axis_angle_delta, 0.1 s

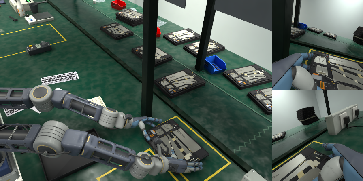R 888 -601 36, 80 41 -45, 42 -90 -7, 81, tips 6 -9 103, 21 111 91, 3 117 96, -10 81 102. L 869 -429 35, 32 -83 -45, -92 -39 7, 81, tips 8 7 103, 21 -111 91, 4 -118 95, -9 -80 103. Camera 390 -988 849, 44 65 -62, 83 -56 0

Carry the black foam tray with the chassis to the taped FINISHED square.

right position: 0.1 0.3 0.1; rotation: 0.43 -0.23 0.87 0.3; index: 0.0 0.2 -0.2; middle: 0.0 0.0 0.0; ring: 0.1 -0.6 0.1
left position: -0.1 -0.2 -0.1; rotation: -0.53 0.48 -0.70 0.6; thumb: -0.1 0.0 0.0; index: 0.0 0.0 0.0; middle: 0.0 0.0 0.0; ring: 0.0 0.4 0.1
